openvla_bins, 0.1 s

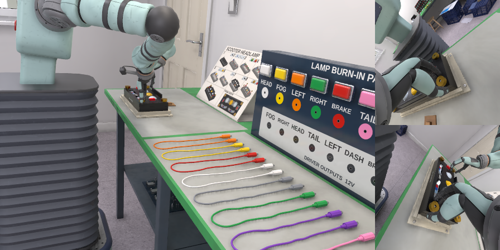R -180 -101 1270, -7 95 31, -8 -31 95, 33, tips 12 16 105, 18 62 105, 3 62 105. L -190 -186 1524, -7 95 31, 79 -14 60, 33, tips 13 -16 105, 18 -63 105, 3 -62 105. Base. Camera 381, 7 -95 -31

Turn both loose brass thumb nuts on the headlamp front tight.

128 128 128 129 119 125 104 128 128 128 128 128 128 128 128 128 128 128 128 128 116 124 106 128 128 128 128 128 128 128 128 128 128 128 128
